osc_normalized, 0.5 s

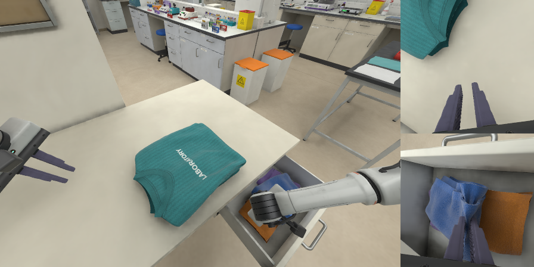R 374 -270 758, 34 -44 -83, -49 67 -55, 10. L 361 359 1001, 26 0 -97, -93 26 -25, 20. Base. Head 0 46. Camera 151 0 1370, 70 0 -72, 0 -100 0

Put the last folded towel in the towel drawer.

[-0.095, 0.127, -0.125, -0.011, 0.000, -0.002, 0.90, 0.000, 0.000, 0.000, 0.000, 0.000, 0.000, 0.69, 0.000, 0.000, 0.000, 0.000, 0.000]
